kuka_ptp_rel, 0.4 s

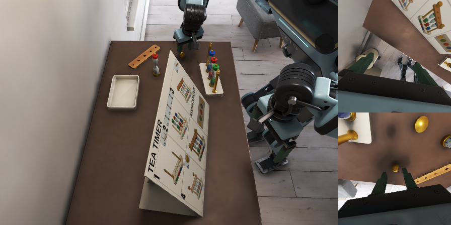R joints 134 42 -100 112 -93 98 -28, 494 -238 62, 3 -28 -96, 99 12 0, 42. L joints 156 59 -102 102 109 -101 43, 494 337 207, 0 0 -100, 0 -100 0, 110. Torso joints 278. Base. Camera 847 589 809, -19 -56 -80, -94 33 -1

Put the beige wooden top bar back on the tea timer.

R: PTP_REL {A1 -1.88, A2 0.87, A3 -2.89, A4 -0.17, A5 -3.03, A6 -3.34, A7 -0.52}
